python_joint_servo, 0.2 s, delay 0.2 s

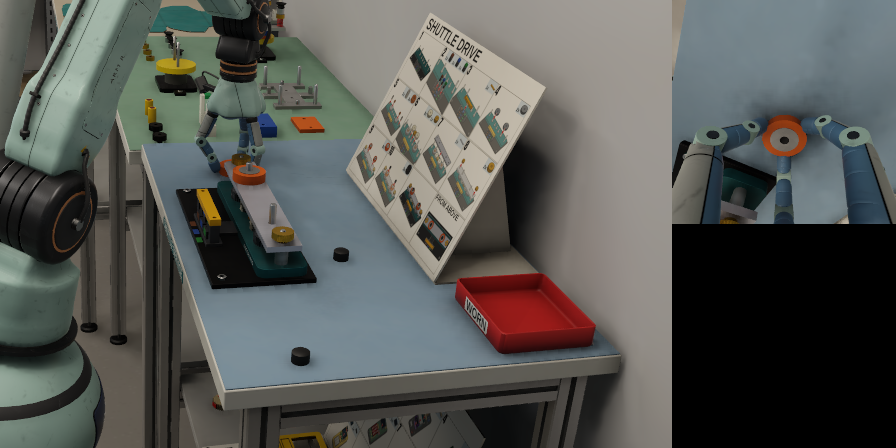R joints -51 17 101 -10 56 57, 292 364 17, -1 -1 -100, 100 -1 -1, 43, tips 0 -29 146, 25 15 146, -27 15 146. Torso joints 147. Base. Camera -56 -1230 639, 29 87 -40, 96 -29 8
arm.servo_j([-0.892, 0.299, 1.760, -0.183, 0.976, 0.997])
arm.gripper.move(0.043)
arm.move_thumb(0.000, -0.029, 0.146)
arm.move_index(0.025, 0.015, 0.146)
arm.move_middle(-0.027, 0.015, 0.146)
torso.move(0.147)
base.move(0.000, 0.000, 0.000)

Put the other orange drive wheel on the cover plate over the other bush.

arm.servo_j([-0.898, 0.219, 1.710, -0.170, 1.104, 0.977])
arm.gripper.move(0.029)
arm.move_thumb(0.000, -0.013, 0.140)
arm.move_index(0.006, 0.004, 0.137)
arm.move_middle(-0.007, 0.003, 0.137)
